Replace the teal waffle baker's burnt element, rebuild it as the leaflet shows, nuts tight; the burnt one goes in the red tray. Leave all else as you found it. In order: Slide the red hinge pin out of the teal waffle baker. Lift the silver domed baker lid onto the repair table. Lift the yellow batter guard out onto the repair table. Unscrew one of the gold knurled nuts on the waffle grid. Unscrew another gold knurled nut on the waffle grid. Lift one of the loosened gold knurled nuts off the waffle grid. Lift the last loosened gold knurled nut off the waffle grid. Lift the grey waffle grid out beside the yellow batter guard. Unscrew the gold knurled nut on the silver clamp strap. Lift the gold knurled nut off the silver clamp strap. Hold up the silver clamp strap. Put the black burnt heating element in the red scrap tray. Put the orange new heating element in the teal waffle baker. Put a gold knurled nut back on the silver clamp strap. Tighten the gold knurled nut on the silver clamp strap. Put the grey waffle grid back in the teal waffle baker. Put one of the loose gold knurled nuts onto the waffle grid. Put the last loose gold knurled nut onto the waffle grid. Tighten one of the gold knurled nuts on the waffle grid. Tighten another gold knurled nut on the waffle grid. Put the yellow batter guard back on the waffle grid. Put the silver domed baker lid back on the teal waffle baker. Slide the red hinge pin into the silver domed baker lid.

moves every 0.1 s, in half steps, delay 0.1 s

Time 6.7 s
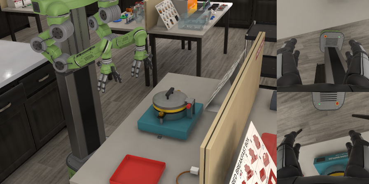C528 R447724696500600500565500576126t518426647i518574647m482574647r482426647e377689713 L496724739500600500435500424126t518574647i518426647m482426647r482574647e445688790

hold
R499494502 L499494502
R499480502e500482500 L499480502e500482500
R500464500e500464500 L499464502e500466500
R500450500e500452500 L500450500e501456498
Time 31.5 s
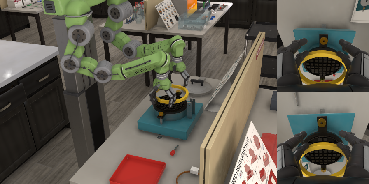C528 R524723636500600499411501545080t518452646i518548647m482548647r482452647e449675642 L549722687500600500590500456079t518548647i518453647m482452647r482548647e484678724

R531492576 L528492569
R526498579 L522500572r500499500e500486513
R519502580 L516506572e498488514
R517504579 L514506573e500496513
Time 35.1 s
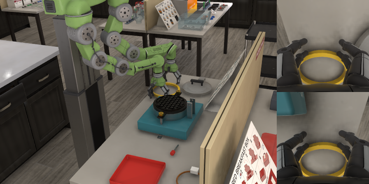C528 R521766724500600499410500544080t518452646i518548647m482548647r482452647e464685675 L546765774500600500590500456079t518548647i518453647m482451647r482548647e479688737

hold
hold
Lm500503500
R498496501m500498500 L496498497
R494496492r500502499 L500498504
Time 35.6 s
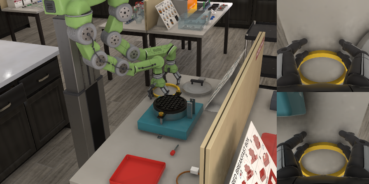C528 R521767724500600499410500544080t518452646i518548647m482548646r482452647e464685675 L546767774500600500590500456079t518548647i518453647m482452646r482548646e479689737

R492496484 L504498513
R492498484 L504498512i500499500
R496496491m500501500r500499500 Lm500499501r500500501
R497486495500504500500r500498500 L501488497500502500500
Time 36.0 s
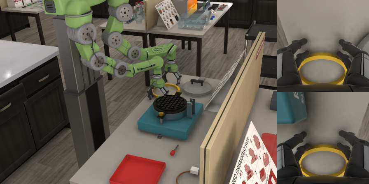C528 R520766721500600500410500544080t518452646i518548647m482547646r482454646e462686673 L546767776500600500590500456079t518548647i518453647m482454646r482547646e481688738

R499472494500506500500 L506474495500506500500m500498500r500501500
R498446487500512500500 L516456488500514500500
R497424481500518500500 L524444477500524500500
R496418475498524501500e490484485 L528444457500536500500
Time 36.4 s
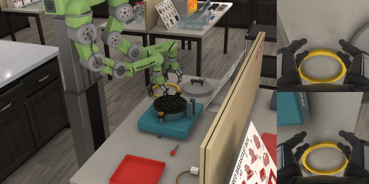C528 R520758720500600500413500550080t518452646i518548647m482548646r482453646e461686671 L549761774500600500586500449080t518548647i518452647m482453647r482548647e482687738

R497424468498532501500 L530452438500546500500
R497434454499546503500 L528456421500554500500
R497444439499562503500 L528458412500558500500
R498440425498578501500 L525456407497560499500
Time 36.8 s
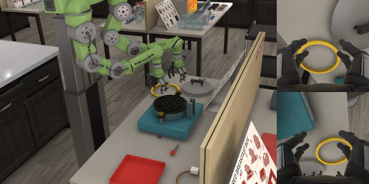C528 R520743712500600500430500572080t518452646i518548647m482548646r482452646e458684667 L556751761499600501564501423080t518548647i518452647m482452647r482548646e483682736

R498436414498588501500 L519456403497560499500
R498442407498596501500 L512458403498560501500
R498452401498602501500 L507458403498558501500
R497470399499606503500 L503458403498558501500
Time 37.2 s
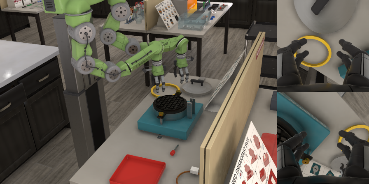C528 R520731694500600501488499599080t518452646i518548647m482548646r482452646e454685659 L560742741500600501525501403080t518548647i518452647m482452647r482548646e483679733

R498486396499608503500e480504463 L498458401497558499500e503492492
R498496396498610501500 L491460402497558499500
R498500396498610501500 L485460402498560501500
R498500396498608501500 L481462402500562500500
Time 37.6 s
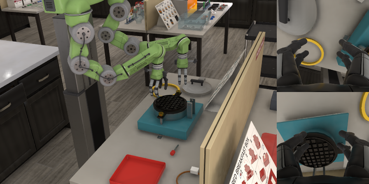C528 R520728673500600501562499579080t518452646i518548647m482548646r482452646e449686651 L560733720500600501482501402080t518548647i518452647m482452647r482548646e483677730

R498500396498606501500 L476466402498564501500e502494486
R498498396498606501500e490504476 L470478403498566501500e501506484
R498500396498608501500e495498476 L466488405498568501500
R498498398498606501500e496492479 L467494416498562501500e500498491
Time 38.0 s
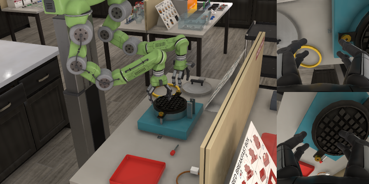C528 R520728651500600501599500512080t518452646i518548647m482548646r482452646e447689645 L555728700500600501439501421080t518548647i518452647m482452647r482548646e483675727

R497500403498602501500e503502479 L470500430498554501500e501496488
R496498415498590501500e506506481 L479500453498538501500e502496490
R497498430498574501500e508506485 L486500471498522501500e502496495
R499498453497550499500e506502490 L494500487498510501500
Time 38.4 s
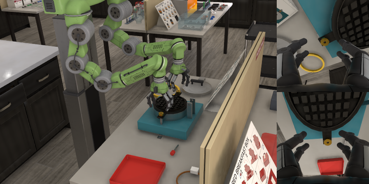C528 R520728631500600501583501445080t518452646i518548647m482548646r482452646e447689641 L549728686500600501416501446080t518548647i518452647m482452647r482548646e483674724

R500500473497530499500
R498500487499514498500
R498498496500504500500
hold
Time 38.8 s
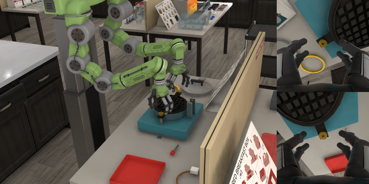C528 R520728626501600501571500430080t518452646i518548647m482548646r482452646e447690639 L549728685500600500414500449080t518548647i518452647m482452647r482548646e483674724

hold
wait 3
L496500502
hold
hold
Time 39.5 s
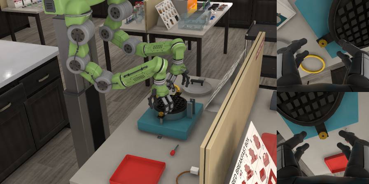C528 R520728626500600501571500430080t518452646i518548647m482548646r482452646e448689639 L549728685500600500414500448080t518548647i518452647m482452647r482548646e483674724

hold
R498504501t500506500i500494500m500493500r500507500 L500504500t500494500i500505500m500506500r500494500
R498508501t500511500i500489500m500488500r500512500 L500508500t500489500i500510500m500511500r500488500
R498510501t500512500i500488500m500487500r500513500 L498510501t500489500i500511500m500512500r500488500
R498512501t500511500i500488500m500488500r500512500 L498512501t500490500i500512500m500512500r500488500
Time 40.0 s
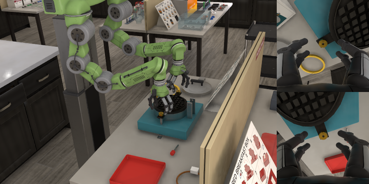C528 R520729626500600501571500430071t518457646i518544647m482543646r482458646e448690639 L549729685500600500414500448071t518543647i518456647m482457647r482543646e483674724

R497514499t500511500i500488500m500488500r500512500 L498514501t500488500i500512500m500512500r500488500
R497516499t500511500i500488500m500489500r500511500 L498516501t500488500i500512500m500512500r500488500
R500514500t500512500i500488500m500489500r500511500 L498514501499498498500t500488500i500513500m500512500r500488500
R500512500t500512500i500488500m500489500r500511500 L497512499t500487500i500513500m500512500r500488500
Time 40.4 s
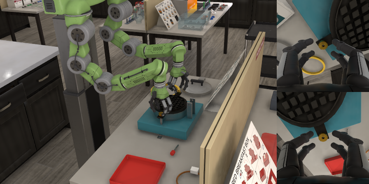C528 R520732626500600501571500430042t518471647i518529647m482528646r482472646e447692639 L549732686500600500414500449043t518528647i518470647m482471647r482529647e483676724

R498510501497500499500t500511500i500488500m500489500r500511500 L497510499t500489500i500513500m500511500r500489500
R496510502t500507498i500489497m500490497r500510497 L500508500t500491497i500512496m500512496r500489496
R498506501t500501500i500498500m500499500r500501500 Lt500498500i500503500m500502500r500499500
Rt500501500i500499500m500500501r500500501 L498502501t500497499i500505498m500504499r500496499
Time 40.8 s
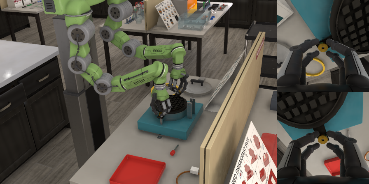C528 R520734626500600500571500430017t518484647i518517647m482517646r482483646e447693639 L549734685500600500415500448017t518516647i518483647m482483647r482517647e483677724

Rt500511496i500484494m500485495r500515495 Lt500487496i500518493m500516494r500483494
Rt500501501i500499501m500500501r500500501 Lt500500501i500500501m500500501r500501501
Rt500502500i500496499m500496499r500504499 Li500497502m500498502r500503502
R498500501502498499500t500512495i500483492m500483492r500517492 L498500501i500499503m500498503r500501503
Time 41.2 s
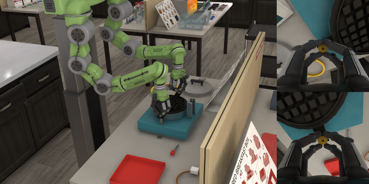C528 R520735626500600499571499430000t518491644i518507644m482508644r482492644e447693639 L549735685500600500415500448000t519508645i518494643m482493643r482508643e483677724

R498502501t500529483i500462474m500462474r500538474 L497502499500498500500m500502501r500498501
R498502501503498501500t500533477i500457464m500457464r500543464 L497500499500496500500m500504500r500496500
R498500501500496500500m500459465r500542464 L498500501500496500500i500505500m500505500r500495500
R498498501500496500500t500530478i500459465r500541465 Lm500499500
